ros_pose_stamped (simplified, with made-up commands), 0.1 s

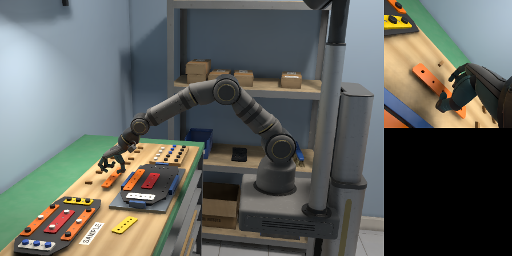R 633 63 40, 1 0 -100, 100 0 1, 20, tips 14 17 90, 14 62 91, 5 37 62. Base. Camera 155 1283 608, 15 -94 -30, -99 -16 1
pose: {position: {x: 0.6333, y: 0.0634, z: 0.0404}, orientation: {x: 0.709, y: 0.706, z: 0.002, w: 0.001}}
gripper: {position: 0.0199}
thumb: {thumb_x: 0.0141, thumb_y: 0.0168, thumb_z: 0.0902}
index: {index_x: 0.0139, index_y: 0.0619, index_z: 0.0914}
middle: {middle_x: 0.0051, middle_y: 0.0368, middle_z: 0.0620}
base: {forward: 0.0000, left: 0.0000, turn_left: 0.000}

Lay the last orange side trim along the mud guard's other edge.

pose: {position: {x: 0.6333, y: 0.0638, z: 0.0378}, orientation: {x: 0.709, y: 0.706, z: 0.002, w: 0.002}}
gripper: {position: 0.0197}
index: {index_x: 0.0138, index_y: 0.0619, index_z: 0.0913}
middle: {middle_x: 0.0051, middle_y: 0.0368, middle_z: 0.0621}
base: {forward: 0.0000, left: -0.0002, turn_left: 0.000}
